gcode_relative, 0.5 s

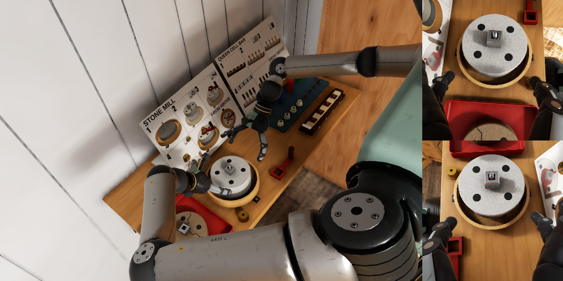R 554 -97 132, 6 61 -79, 100 -2 6, 115, tips 0 -67 145, 23 97 134, 0 66 146, -23 94 136. L 559 85 133, 4 -62 -78, -100 0 -5, 117, tips 0 67 145, 23 -98 133, 0 -67 146, -23 -100 132. Base. Camera 72 479 1038, 50 -44 -74, -75 -65 -13

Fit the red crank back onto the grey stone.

T1 G91 G1 X0.0 Y-1.7 Z4.9 A0.0 B0.0 C0.0 S114.3
T1 M100 (index) 0.0 0.7 -1.5
T1 M100 (ring) 0.0 4.4 -3.8
T2 G91 G1 X-0.1 Y1.9 Z4.8 A0.0 B0.0 C0.0 S116.9
T2 M100 (index) 0.0 -0.6 -0.5
T2 M100 (ring) 0.0 1.0 -0.3
